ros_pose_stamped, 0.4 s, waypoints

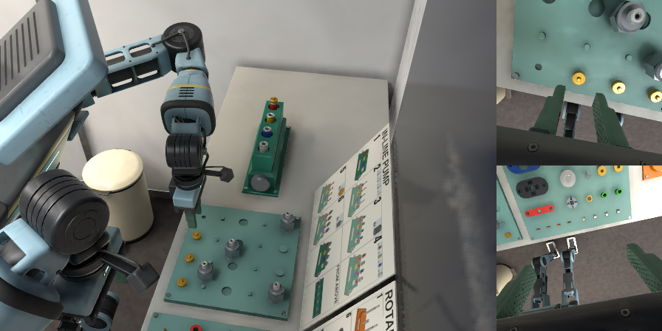R 423 -280 378, 0 0 -100, 0 -100 0, 110. L 413 148 82, 1 0 -100, 0 -100 0, 34. Base. Camera 675 -589 982, -13 71 -69, 99 17 -1
right_pose: {position: {x: 0.4227, y: -0.2800, z: 0.3782}, orientation: {x: 1.000, y: -0.001, z: 0.001, w: 0.002}}
right_gripper: {position: 0.1100}
left_pose: {position: {x: 0.4128, y: 0.1480, z: 0.0818}, orientation: {x: -1.000, y: -0.001, z: -0.006, w: 0.002}}
left_gripper: {position: 0.0344}
base: {forward: 0.0000, left: 0.0000, turn_left: 0.000}

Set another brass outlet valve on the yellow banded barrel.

right_pose: {position: {x: 0.4228, y: -0.2800, z: 0.3779}, orientation: {x: 1.000, y: -0.001, z: 0.001, w: 0.002}}
left_pose: {position: {x: 0.4139, y: 0.1482, z: 0.0150}, orientation: {x: -1.000, y: -0.001, z: -0.005, w: 0.000}}
base: {forward: 0.0000, left: 0.0001, turn_left: 0.000}
